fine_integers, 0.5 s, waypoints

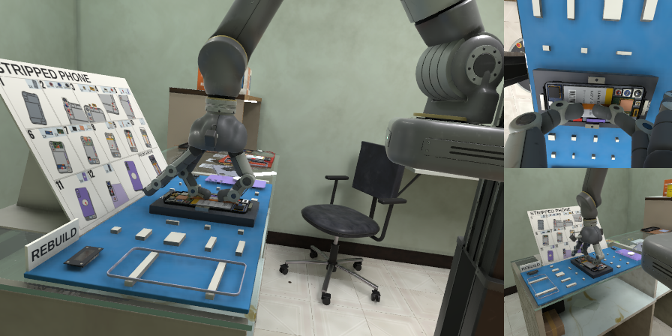R 474 193 35, 0 0 -100, 96 27 0, 12, tips 0 -19 156, 30 125 157, 0 17 158, -30 125 157. Base. Camera 192 749 240, 34 -92 -21, -93 -37 10
47448,19288,3506,18966,25008,-23,1235,0,-1891,15632,3034,12499,15676,0,1675,15839,-3034,12480,15689,0,0,0

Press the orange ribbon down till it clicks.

47431,19318,2306,18965,25018,-45,1529,0,-2055,15792,3034,12249,15876,0,1727,15977,-3034,12230,15939,-1,0,-2
